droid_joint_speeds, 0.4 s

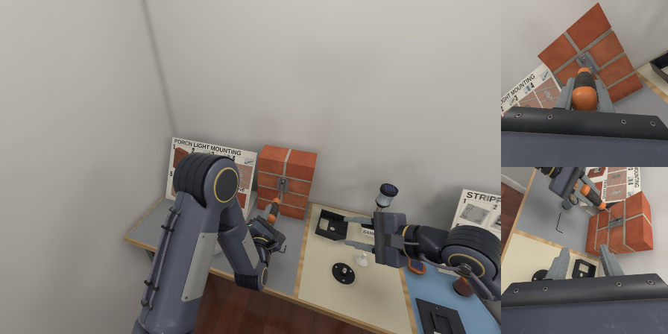R joints 55 78 115 115 100 -70 -60, 468 -102 285, 41 70 -58, 68 19 71, 48. L joints -19 49 -8 130 14 -87 -56, 541 120 200, 100 0 0, 0 -75 -66, 29. Torso joints 517. Base. Camera 56 27 747, 76 27 -59, 33 -94 0

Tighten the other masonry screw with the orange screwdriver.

[0.00, 0.00, 0.00, 0.00, 0.00, 0.00, 0.00, 0.57, 0.55, 0.00, 0.60, 0.00, -0.16, -0.09, 1.63, 1.00, 0.000, 0.000, 0.000, 0.000]
